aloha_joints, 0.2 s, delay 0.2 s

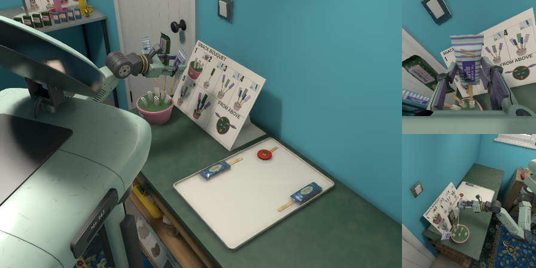R joints -65 73 55 114 109 58 14, 837 32 294, 84 -45 -30, -54 -72 -43, 50. Torso joints 591. Base. Camera -305 -457 923, 75 26 -61, 33 -94 0
[-1.140, 1.276, 0.953, 1.990, 1.900, 1.007, 0.246, 0.41, 0.591, 0.000, 0.000, 0.000]

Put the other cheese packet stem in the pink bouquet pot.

[-1.148, 1.255, 0.967, 1.991, 1.906, 0.996, 0.263, 0.34, 0.591, 0.000, 0.000, 0.000]
